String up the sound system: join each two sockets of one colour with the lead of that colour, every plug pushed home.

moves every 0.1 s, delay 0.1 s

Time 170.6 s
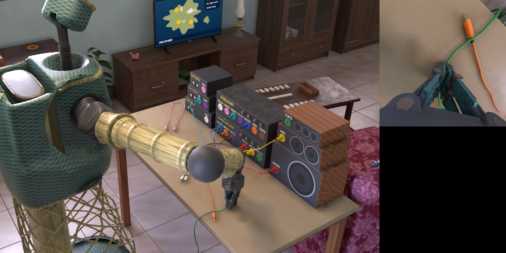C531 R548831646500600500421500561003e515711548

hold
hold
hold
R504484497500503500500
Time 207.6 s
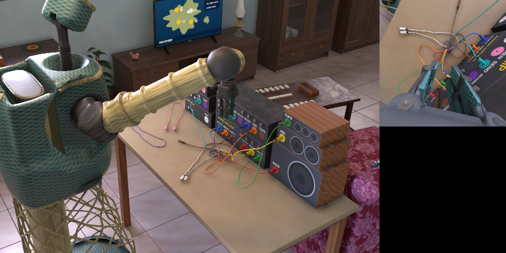C531 R543769732501600500563500578030e530661623

R478512515500536500500
R479513515500537500500e491484530
R480513515501537500500e489483531
R480514515501536500500e488485532
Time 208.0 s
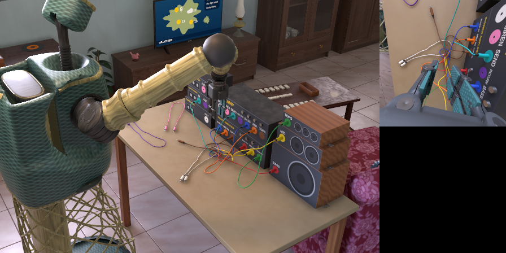C531 R533774738500600499594500533030e526654635

R480515514500536500500e488486533
R481516514500536500500e486487535
R482516514500537500500e484487537
R482517514500537500500e483488538
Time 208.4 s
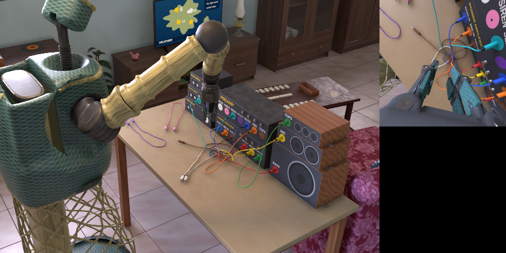C531 R525781745500600500598500479030e521648651

R483517514501536499500
R483518514501536499500
R482519513500536500500
R483521513500536500500e477495544
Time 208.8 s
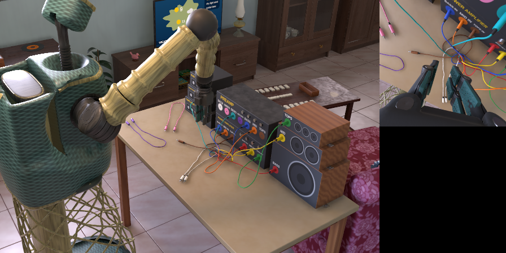C531 R517789751500600500572500430030e512643668

R483522514501536500500e474496546
R483522514501536500500
R484524513500536500500e480505541
R484526512500536500500e486511537
